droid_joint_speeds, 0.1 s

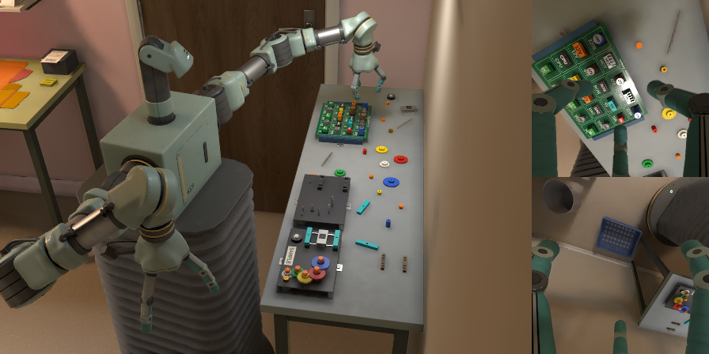R joints 171 77 -132 113 -134 163 54, 284 -443 321, 0 0 -100, 0 100 0, 142, tips 0 -82 147, 71 41 147, -71 41 147. L joints 103 86 -90 63 -141 118 -51, 341 749 147, 5 13 -99, 97 24 8, 71, tips 0 43 147, 38 -22 147, -38 -22 147. Torso joints 343. Base. Camera 789 -1107 1164, -33 74 -59, 92 38 -4

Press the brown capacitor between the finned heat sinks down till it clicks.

[0.02, 0.00, -0.02, 0.00, -0.01, 0.01, -0.01, 0.00, 0.000, 0.000, 0.000, 0.000, 0.000, 0.000, 0.000, 0.000, 0.000, 0.36, 0.03, 0.24, 0.37, -0.86, 0.75, -0.38, 0.48, 0.000, 0.000, 0.000, 0.000, 0.000, 0.000, 0.000, 0.000, 0.000, 0.000, 0.000, 0.000, 0.00]
